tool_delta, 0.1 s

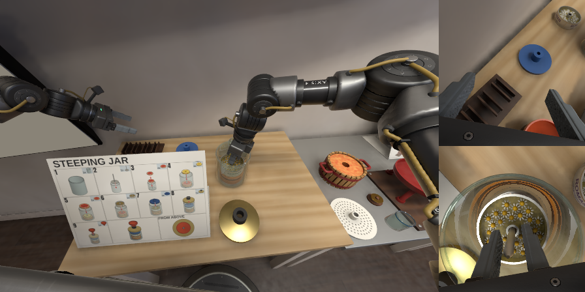R 53 460 390, -19 98 8, 41 0 91, 26. L -364 383 505, 62 68 40, 55 0 -84, 91. Base. Head 5 45. Camera 579, 0 71 70, 100 0 0

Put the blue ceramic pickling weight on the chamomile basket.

R509501450500500500499 L511521551496488506473 B500500500
